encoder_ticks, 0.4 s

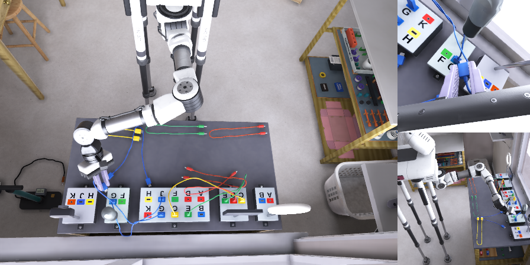R joints -10 101 104 95 -59 -80 40, 819 -285 949, 63 12 -77, 62 -68 40, 19. Torso joints 670. Base. Camera 1049 -52 1980, -38 13 -92, 8 99 10
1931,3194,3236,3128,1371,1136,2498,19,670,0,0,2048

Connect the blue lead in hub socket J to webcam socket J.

1973,3139,3193,3063,1376,1099,2229,0,669,0,0,2048
